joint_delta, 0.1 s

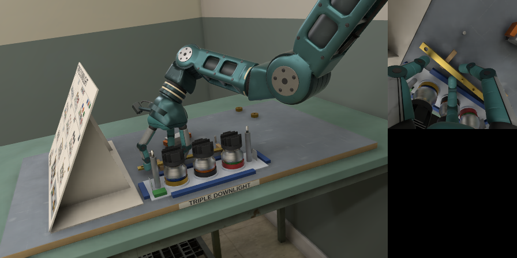R joints -34 28 72 42 -85 106, 440 344 858, 2 9 -100, 32 -94 -8, 49, tips 0 -59 152, 21 12 153, -14 8 152. Torso joints 720. Base. Camera -315 391 1219, 92 -14 -36, -19 -97 -11

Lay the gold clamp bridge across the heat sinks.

R501504492501504495501t500501500i500500500m500500500 B500500500
